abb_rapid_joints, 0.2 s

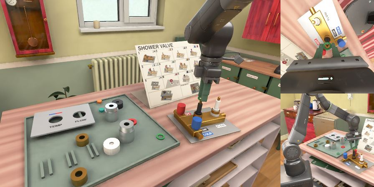R joints -11 34 91 0 54 103, 531 25 133, 0 0 -100, -100 4 0, 29. Torso joints 491. Base. Camera -36 252 418, 89 1 -45, 3 -100 3
MoveAbsJ [-11.0,34.3,91.2,-0.1,54.3,103.3], vmax, fine, tool0;
g_MoveTo 28.5;
Set_torso [490.6];
Set_base [0.0,0.0,0.0];

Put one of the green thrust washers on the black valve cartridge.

MoveAbsJ [-11.2,34.4,91.2,-0.1,54.2,103.5], vmax, fine, tool0;
g_MoveTo 22.6;
